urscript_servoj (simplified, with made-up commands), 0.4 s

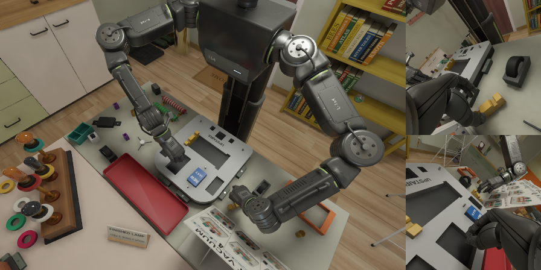R joints 83 25 -115 99 95 -28 -24, 428 29 95, 0 0 -100, 0 100 0, 0, tips 13 35 104, 20 42 105, 6 42 105, -8 34 51, -18 33 46. L joints 56 64 -82 88 114 -74 -109, 398 312 67, 0 0 -100, 51 86 0, 41, tips 13 -13 104, 20 -66 106, 5 -66 105, -9 -34 56, -18 -33 50. Torso joints 814. Base. Camera 687 332 813, -46 -34 -82, -64 77 4
right: servoj([1.4553, 0.4347, -2.0146, 1.7243, 1.6502, -0.4832, -0.4145])
right: rq_move(255)
right: set_thumb([0.013, 0.035, 0.104])
right: set_index([0.020, 0.042, 0.105])
right: set_middle([0.006, 0.042, 0.105])
right: set_ring([-0.008, 0.034, 0.051])
right: set_little([-0.018, 0.033, 0.046])
left: servoj([0.9758, 1.1254, -1.4349, 1.5309, 1.9906, -1.2942, -1.8954])
left: rq_move(127)
left: set_thumb([0.013, -0.013, 0.104])
left: set_index([0.020, -0.066, 0.106])
left: set_middle([0.005, -0.066, 0.105])
left: set_ring([-0.009, -0.034, 0.056])
left: set_little([-0.018, -0.033, 0.050])
set_torso([0.814])
set_base([0.000, 0.000, 0.0000])

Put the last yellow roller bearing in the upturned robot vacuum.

right: set_thumb([0.013, 0.040, 0.103])
right: set_index([0.019, 0.040, 0.104])
right: set_middle([0.005, 0.040, 0.104])
right: set_little([-0.017, 0.033, 0.046])
left: servoj([0.9710, 1.1207, -1.4359, 1.5219, 1.9899, -1.2906, -1.9020])
left: rq_move(138)
left: set_index([0.020, -0.065, 0.106])
left: set_middle([0.005, -0.065, 0.105])
left: set_ring([-0.009, -0.034, 0.055])
left: set_little([-0.017, -0.033, 0.050])
